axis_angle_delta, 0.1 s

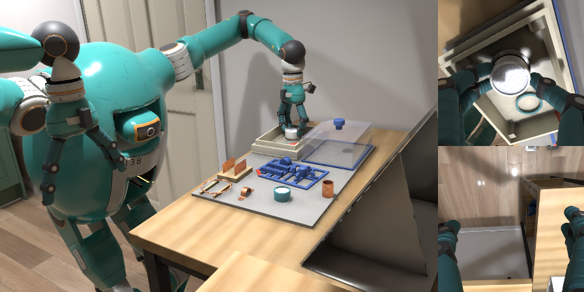R 311 -295 161, 0 0 -100, 0 100 0, 126, tips 0 -75 146, 12 74 147, -12 74 147. L 403 384 52, 0 0 -100, 87 -49 1, 42, tips 0 30 145, 12 -29 146, -12 -29 146. Base. Camera 878 -652 437, -56 75 -35, 82 57 -8

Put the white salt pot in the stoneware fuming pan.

left position: 0.0 0.0 -0.6; rotation: -0.93 0.04 0.37 0.1; gripper: 2.7; thumb: 0.0 -1.8 -0.5; index: 0.0 1.4 -0.3; middle: 0.0 1.5 -0.4
